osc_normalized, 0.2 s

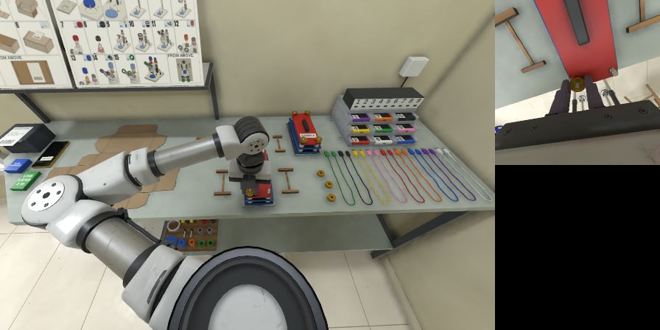R 556 -6 86, 1 0 -100, -9 -100 0, 25. Base. Head 0 50. Camera 247 0 576, 64 0 -77, 0 -100 0

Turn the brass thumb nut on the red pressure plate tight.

[0.006, 0.000, 0.000, -0.001, 0.011, 0.000, 0.27, 0.000, 0.000, 0.000, 0.000, 0.000]
